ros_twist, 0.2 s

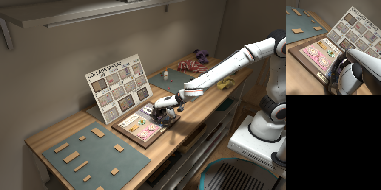R 502 377 28, 0 0 -100, 98 19 0, 0, tips 23 53 154, 29 80 158, 9 64 89, -14 61 80, -31 59 72. Base. Camera 9 1129 790, 54 -64 -54, -75 -66 3

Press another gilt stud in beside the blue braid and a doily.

twist: {linear: {x: 0.000, y: 0.000, z: 0.000}, angular: {x: 0.00, y: 0.00, z: 0.00}}
gripper: {position: 0.001}
thumb: {thumb_x: 0.000, thumb_y: -0.012, thumb_z: 0.002}
index: {index_x: 0.000, index_y: 0.013, index_z: 0.000}
middle: {middle_x: 0.000, middle_y: 0.000, middle_z: 0.000}
ring: {ring_x: 0.000, ring_y: 0.000, ring_z: 0.000}
little: {little_x: 0.000, little_y: 0.000, little_z: 0.000}
cmd_vel: {linear: {x: 0.000, y: 0.000}, angular: {z: 0.00}}
